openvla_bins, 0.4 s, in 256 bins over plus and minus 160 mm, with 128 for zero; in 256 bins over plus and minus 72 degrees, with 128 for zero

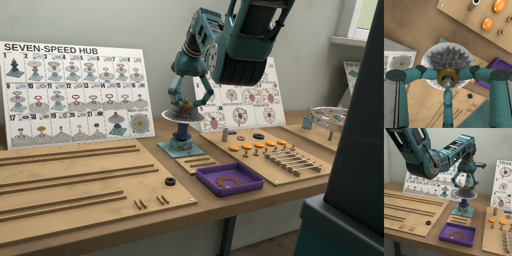R -20 -65 926, -11 94 32, 44 34 -83, 45, tips 0 -31 136, 27 15 137, -26 15 136. Base. Camera 367, 11 -94 -32

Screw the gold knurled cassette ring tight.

128 128 128 136 57 104 78 128 128 128 128 128 128 128 128 128 128 128 128
